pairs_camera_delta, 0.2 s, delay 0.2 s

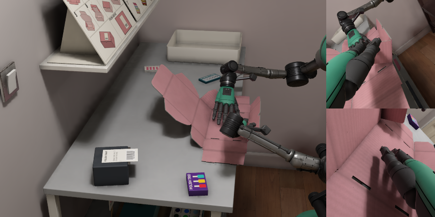R 264 50 1944, -4 94 33, -17 32 -93, 30, tips 56 104 74, 27 143 96, 5 155 100, -18 145 97, -39 121 88. L 264 123 1641, 9 73 68, -24 68 -70, 29, tips 55 -104 74, 27 -143 97, 5 -153 102, -18 -145 97, -40 -123 85. Base. Camera 1706, -2 -89 -45

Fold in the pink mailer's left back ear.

R: position x=+2 y=+12 z=+11 rotation rx=+4.6 ry=+0.9 rz=-1.7 grip=-15 thumb thumb_x=+0 thumb_y=+0 thumb_z=+0 index index_x=+0 index_y=-4 index_z=+5 middle middle_x=+0 middle_y=-30 middle_z=+24 ring ring_x=+0 ring_y=+0 ring_z=+0 little little_x=+0 little_y=+2 little_z=-3 | L: position x=-59 y=+6 z=-24 rotation rx=-3.1 ry=-13.0 rz=-6.2 grip=-1 thumb thumb_x=+0 thumb_y=+0 thumb_z=+0 index index_x=+0 index_y=+0 index_z=+0 middle middle_x=+0 middle_y=+0 middle_z=+0 ring ring_x=+0 ring_y=+0 ring_z=+0 little little_x=+0 little_y=+0 little_z=+0 | base forward=+0 left=+0 turn_left=+0.0
